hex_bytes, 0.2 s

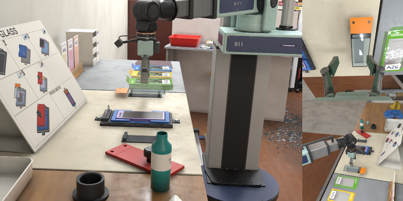R -13 309 1264, 0 100 0, 3 0 100, 76. Camera 381, 1 29 96, 100 -2 0

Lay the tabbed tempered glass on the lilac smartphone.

803895865800800800359
